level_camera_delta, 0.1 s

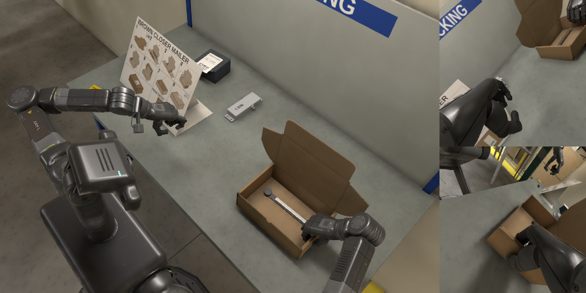R 291 1066 432, 0 100 0, -81 0 58, 4, tips 16 39 124, 21 58 125, 5 56 125, -12 53 121, -28 55 109. L -159 945 773, 13 99 5, -93 14 -34, 14, tips 17 -27 106, 17 -68 108, 6 -44 74, -10 -40 66, -21 -39 59. Base. Camera 1107, 0 80 60, 100 0 0

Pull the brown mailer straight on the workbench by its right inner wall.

R488500471500509500496t502526488i499485494m500494497r501496498l500500500 L500500500500500500501t500500500i500500500m500500500r500500500l500500500 B500500500
